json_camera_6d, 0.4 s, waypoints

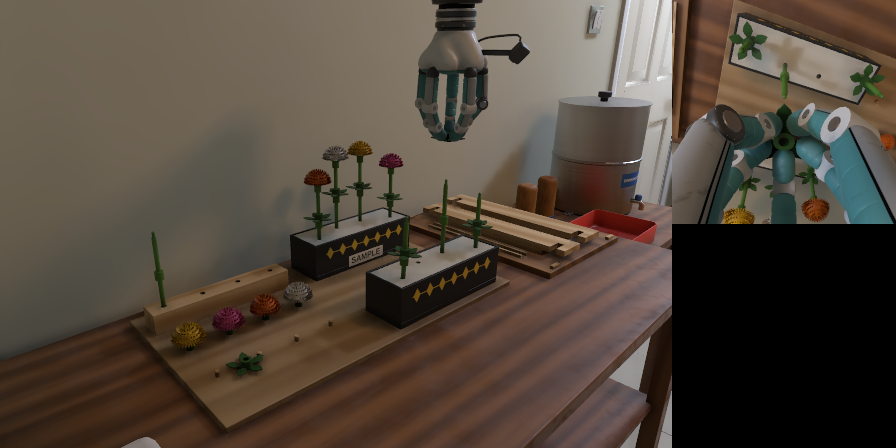R 180 -151 836, 1 94 35, -100 4 -6, 19, tips 0 -16 147, 16 -5 148, 10 15 148, -11 14 148, -17 -5 148. Base. Camera 441, -2 -94 -34
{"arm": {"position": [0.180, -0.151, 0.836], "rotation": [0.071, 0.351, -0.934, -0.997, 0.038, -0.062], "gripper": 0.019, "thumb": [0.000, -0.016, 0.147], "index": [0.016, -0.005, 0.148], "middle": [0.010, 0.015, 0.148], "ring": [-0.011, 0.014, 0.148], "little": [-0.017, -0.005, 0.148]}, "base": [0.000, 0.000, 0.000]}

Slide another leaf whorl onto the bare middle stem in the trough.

{"arm": {"position": [0.181, -0.081, 0.863], "rotation": [0.070, 0.348, -0.935, -0.997, 0.039, -0.060], "gripper": 0.004, "thumb": [0.000, -0.005, 0.141], "index": [-0.001, 0.000, 0.138], "middle": [0.001, 0.003, 0.139], "ring": [-0.001, 0.000, 0.139], "little": [-0.002, 0.000, 0.139]}, "base": [0.000, 0.000, 0.000]}
